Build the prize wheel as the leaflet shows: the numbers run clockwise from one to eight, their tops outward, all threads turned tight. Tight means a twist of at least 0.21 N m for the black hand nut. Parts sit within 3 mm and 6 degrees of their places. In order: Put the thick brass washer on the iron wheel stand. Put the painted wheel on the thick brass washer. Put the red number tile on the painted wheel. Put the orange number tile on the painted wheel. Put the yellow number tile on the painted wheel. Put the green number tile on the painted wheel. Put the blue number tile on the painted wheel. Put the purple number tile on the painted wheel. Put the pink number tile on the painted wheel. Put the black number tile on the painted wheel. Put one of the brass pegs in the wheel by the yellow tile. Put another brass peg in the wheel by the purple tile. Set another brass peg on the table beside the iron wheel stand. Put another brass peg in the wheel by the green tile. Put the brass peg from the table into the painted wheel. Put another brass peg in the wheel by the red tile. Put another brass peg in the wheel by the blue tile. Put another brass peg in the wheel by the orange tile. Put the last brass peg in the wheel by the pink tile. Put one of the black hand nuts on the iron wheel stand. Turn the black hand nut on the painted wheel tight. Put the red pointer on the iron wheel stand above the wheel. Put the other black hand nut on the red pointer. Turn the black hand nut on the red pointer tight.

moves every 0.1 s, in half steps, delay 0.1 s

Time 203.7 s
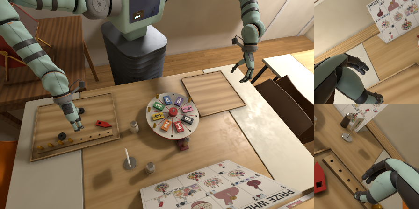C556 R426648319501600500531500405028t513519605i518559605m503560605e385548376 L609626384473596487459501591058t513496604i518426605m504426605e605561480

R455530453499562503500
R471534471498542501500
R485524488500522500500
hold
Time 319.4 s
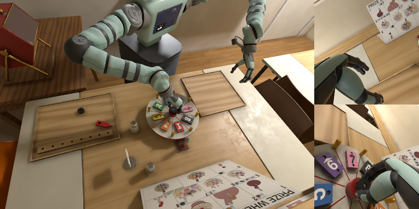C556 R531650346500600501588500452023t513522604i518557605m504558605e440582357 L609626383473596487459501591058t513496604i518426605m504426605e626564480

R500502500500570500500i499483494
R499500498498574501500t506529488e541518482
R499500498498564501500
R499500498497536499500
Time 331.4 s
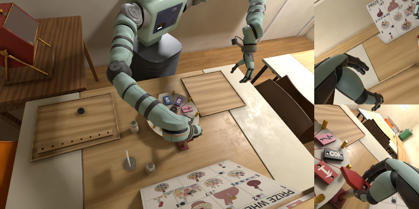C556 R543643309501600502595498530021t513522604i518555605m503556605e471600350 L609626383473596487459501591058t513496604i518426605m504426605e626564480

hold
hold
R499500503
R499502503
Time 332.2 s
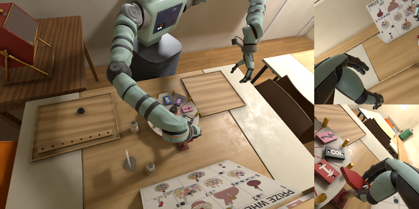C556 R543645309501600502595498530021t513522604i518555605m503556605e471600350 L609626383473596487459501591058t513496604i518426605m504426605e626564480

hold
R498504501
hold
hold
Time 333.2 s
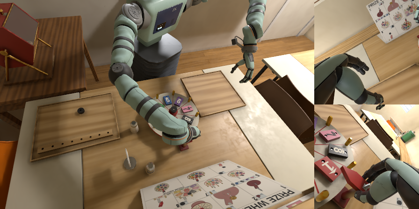C556 R543647309501600502594499533025t513520604i518557606m503558605e473601351 L609627383473596487459501591058t513496604i518426605m504426605e626564480

Rt500492500i500510500m500508500
Rm500508500
hold
hold
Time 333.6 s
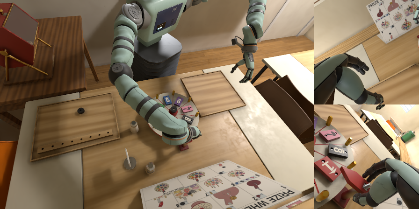C556 R543647309501600502594498533040t513513604i518566606m503565605e473601351 L609626383473596487459501591058t513496604i518426605m504426605e626564480

hold
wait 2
R501500502e508520505
Re512536509
Re515538509
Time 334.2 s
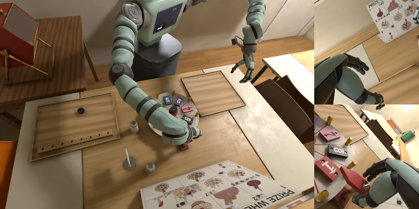C556 R543647309501600502594498533043t513512604i518567606m503567605e473603351 L609626383473596487459501591058t513496604i518426605m504426605e626564480

Re515534509
Re518534510
R499492503e520526509
R499478503e512506504
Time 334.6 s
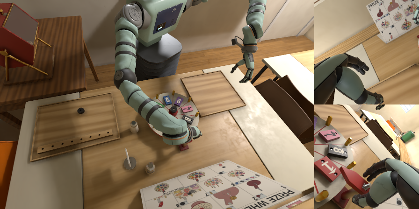C556 R543647309501600502594498533043t513512604i518567606m503567605e476611353 L609626383473596487459501591058t513496604i518426605m504426605e626564480

R499466503e506488499
R499456503
R489452505498502501500
R469454507498506501500
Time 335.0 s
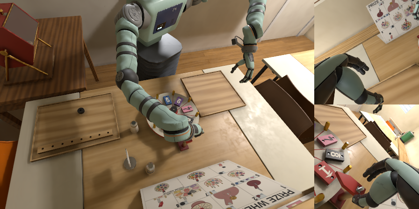C556 R543640309501600502594498533043t513512604i518567606m503567605e477610353 L609626383473596487459501591058t513496604i518426605m504426605e626564480

R442468510500510500500
R415492515502516499500
R395510520502520499500
R386520521500522500500
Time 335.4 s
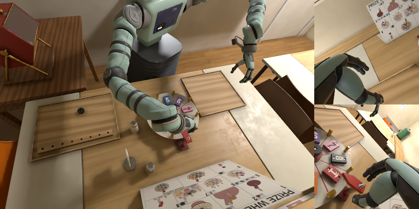C556 R531633310501600501597499526043t513512604i518567606m503567605e463610353 L609626383473596487459501591058t513496604i518426605m504426605e626564480

R383526523501522502500
R384528525503522501500
R385528526503522501500e397502558
R384528529501522502500e406506565
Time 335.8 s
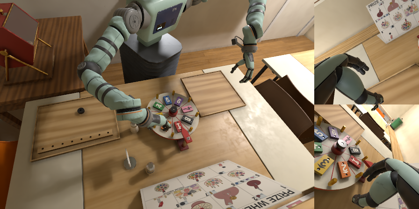C556 R507638315501600500600499509043t513512604i518567606m503567605e436610362 L609626383473596487459501591058t513496604i518426605m504426605e626564480

R385526531501520502500e414506570
R384526534501520502500e423510573
R385526535501522502500
R387528537501522502500
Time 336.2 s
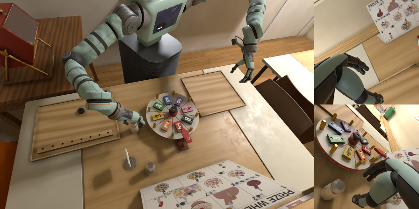C556 R482643321501600500600499493043t513512604i518567606m503567605e416613378 L609626383473596487459501591058t513496604i518426605m504426605e626564480

R386528540501522502500
R388526543501520502500e450502587
R387526546501520502500e458504589
R389526549501520502500e468512590
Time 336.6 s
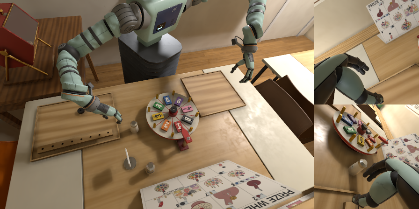C556 R457649329501600500597499477043t513512604i518567606m503567605e404616397 L609626383473596487459501591058t513496604i518426605m504426605e626564480

R390526551501520502500
R390524551501522502500
R392526550501522502500
R398528549501520502500
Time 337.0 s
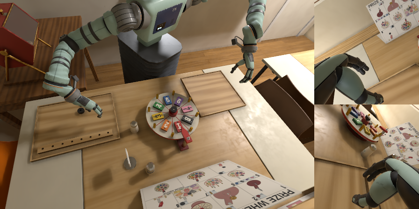C556 R434654340501600500592499462043t513512604i518567606m503567605e398618417 L609626383473596487459501591058t513496604i518426605m504426605e626564480

R411530543501516502500
R433532532501512502500
R459526521501508502500
R480514510
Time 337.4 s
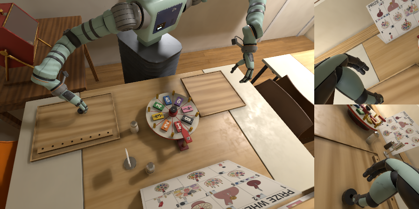C556 R415660348501600500587500451043t513512604i518567606m503567605e397620429 L609626383473596487459501591058t513496604i518426605m504426605e626564480

hold
hold
hold
R501516502
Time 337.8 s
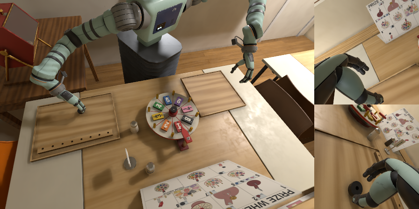C556 R413661349500600501586500449043t513512604i518567606m503567605e398620430 L609626383473596487459501591058t513496604i518426605m504426605e626564480

R503530501500502500500e513526502
R501532502
R501528502498502501500
R501516502
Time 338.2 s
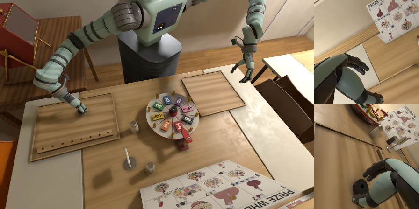C556 R413667349500600501586500448043t513512604i518567606m503567605e400624430 L609626383474596487459501591058t513496604i518426605m504426605e626564480

R499506503
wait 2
Rt500504500i499497499m500497500
Rt500506500i499495499m500495500
Ri500495500
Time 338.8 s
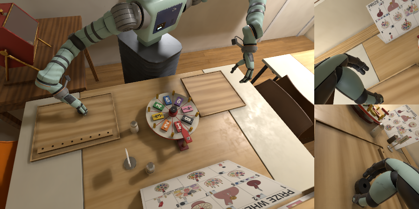C556 R413668349500600500585500448040t513513604i518565605m503566605e400626431 L609626383473596487459501591058t513496604i518426605m504426605e626564480

Rt500504500i500496500m500495500
Rt500504500i500496500m500495500
Ri500495500m500495500
Rt500503500m500495500
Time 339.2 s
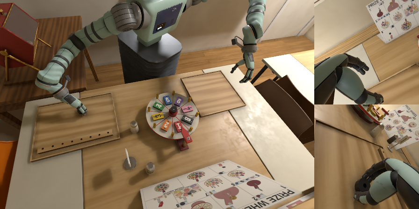C556 R413668349500600500585500448029t513518604i518560605m503559605e400626431 L609626383473596487459501591058t513496604i518426605m504426605e626564480

Rt500499500i500496500m500501500
Rt500505499i500498499m500499499
Rt501516496i500492498m500496498
Rt502526492i499486496m500491497
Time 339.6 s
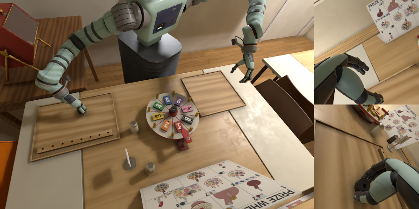C556 R413668349500600500585500448027t513519604i518558605m503558605e400626431 L609626383473596487459501591058t513496604i518426605m504426605e626564480

Rt503526491i499485495
Ri499483494m501490497
hold
hold
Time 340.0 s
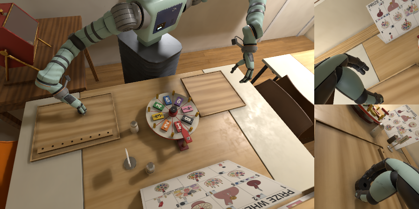C556 R413668349500600500585500448024t513521604i517557605m503557605e400626431 L609626383473596487459501591058t513496604i518426605m504426605e626564480

hold
R501490502
R503478501
R511464498500498500500
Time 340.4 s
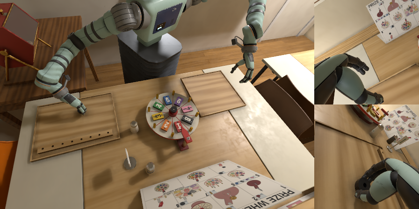C556 R413667349500600500585500448023t513521604i518557605m504557605e400625431 L609626383473596487459501591058t513496604i518426605m504426605e626564480

R525454494500494500500
R552456485500490500500
R577462476500486500500
R596468469501480497500
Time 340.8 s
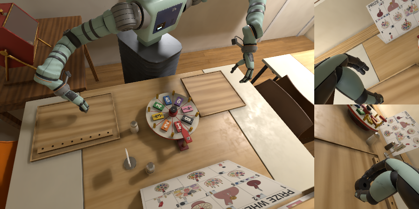C556 R422657347499600500588501453023t513521604i518557605m504557605e397620428 L609626383474596487459501591058t513496604i518426605m504426605e626564480

R608474466501478497500
R613476466499478498500e514498423
R615478465499478498500
R615478465499478498500
